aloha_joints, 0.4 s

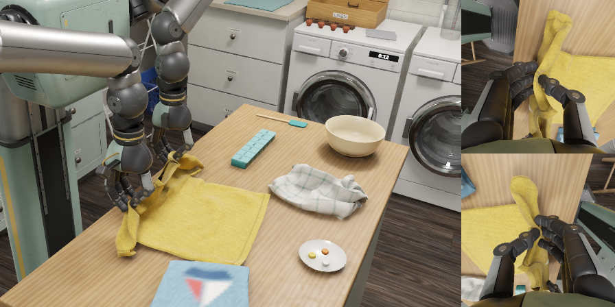R joints 119 45 -117 135 -72 10 -9, 384 -201 88, -1 0 -100, -99 -11 1, 0, tips 0 -6 143, 23 4 145, 0 12 148, -23 5 145. L joints 123 7 -117 128 -54 14 38, 348 12 81, 0 1 -100, 98 19 0, 1, tips 0 8 143, 23 -9 145, 0 -11 146, -23 -8 146. Torso joints 742. Base. Camera 926 -889 708, -37 79 -50, 89 45 6
[2.153, 0.127, -2.035, 2.237, -0.935, 0.238, 0.670, 0.01, 0.000, 0.008, 0.143, 0.023, -0.009, 0.145, 0.000, -0.011, 0.146, -0.023, -0.008, 0.146, 2.071, 0.790, -2.046, 2.363, -1.252, 0.172, -0.163, 0.00, 0.000, -0.006, 0.143, 0.023, 0.004, 0.145, 0.000, 0.012, 0.148, -0.023, 0.005, 0.145, 0.742, 0.000, 0.000, 0.000]

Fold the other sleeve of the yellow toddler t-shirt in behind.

[2.139, 0.101, -2.016, 2.276, -0.936, 0.207, 0.719, 0.00, 0.000, 0.006, 0.142, 0.023, -0.009, 0.145, 0.000, -0.008, 0.145, -0.023, -0.008, 0.145, 2.075, 0.818, -2.054, 2.437, -1.249, 0.140, -0.154, 0.00, 0.000, -0.002, 0.142, 0.023, 0.005, 0.145, 0.000, 0.005, 0.145, -0.023, 0.005, 0.145, 0.742, 0.000, 0.000, 0.000]
